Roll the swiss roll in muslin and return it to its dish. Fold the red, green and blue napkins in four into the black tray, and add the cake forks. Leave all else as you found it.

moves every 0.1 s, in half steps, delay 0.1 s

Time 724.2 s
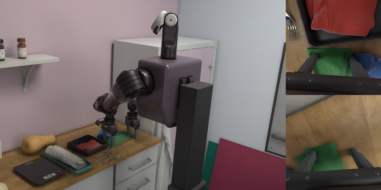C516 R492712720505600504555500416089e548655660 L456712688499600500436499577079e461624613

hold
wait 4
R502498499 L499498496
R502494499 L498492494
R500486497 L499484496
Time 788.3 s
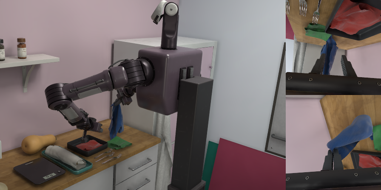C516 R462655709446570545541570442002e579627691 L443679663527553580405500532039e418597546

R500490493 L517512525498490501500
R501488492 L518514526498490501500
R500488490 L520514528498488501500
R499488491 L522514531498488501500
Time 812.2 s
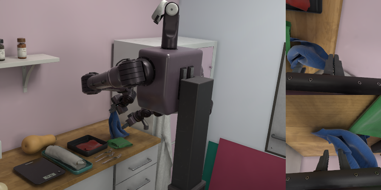C516 R476698720437569535452500412030e591637666 L456665706447564556449423538002e441598608

hold
hold
R500498497502500499511
hold
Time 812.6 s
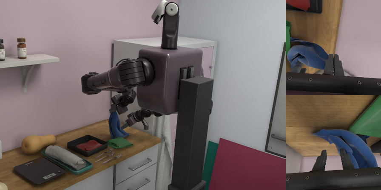C516 R476698720437569535452500412041e591637666 L456665706447564556449423538002e441598608

hold
hold
hold
R505498497
R508498494 L501496494
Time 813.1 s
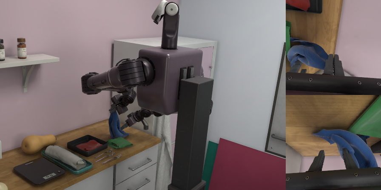C516 R476698720437569535452501412045e591637666 L456665706447564556449423538002e441598608

R511496492 L501494494
R515496490 L501492494
R518496487 L501490494
R521496488 L501490494
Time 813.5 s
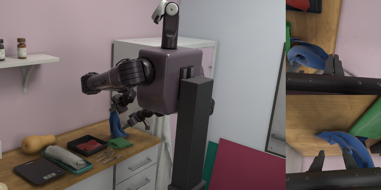C516 R479697718437569535452501412045e594636665 L456664705447564556449423539002e441598608

R521498488 L501490494
R519498489 L501492494
R518498487 L501492494
R515496490 L501492494
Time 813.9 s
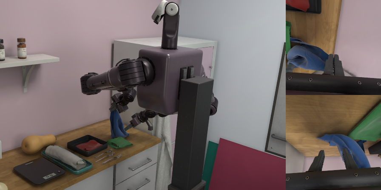C516 R483697717437569535452501412045e598634664 L457663705447564556449423539002e440599608

R510498493
R505498494 L500496497
hold
hold
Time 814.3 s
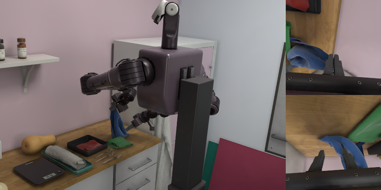C516 R485697715437569535452501412045e600633663 L457662705447564556449423538002e440599607

hold
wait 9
Re488514476
Re478526452
Re473528443
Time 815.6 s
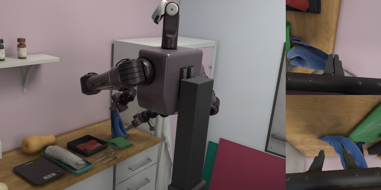C516 R485697716437569535452501412045e598636657 L457662705447564556449423539002e440599607

Re468526444
Re464526445
Re459522445
R502498499e461518452
